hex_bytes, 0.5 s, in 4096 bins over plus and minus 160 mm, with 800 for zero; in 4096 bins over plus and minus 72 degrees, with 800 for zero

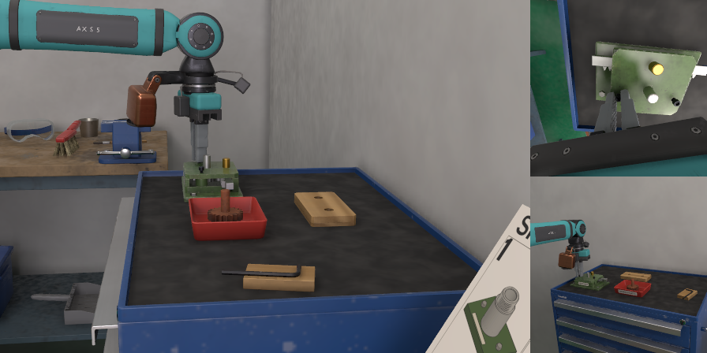R -123 257 1282, 0 100 -1, 45 0 -89, 9. Camera 1277, 0 23 97, 100 -1 0

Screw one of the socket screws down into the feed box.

8098077F880680C183C8E
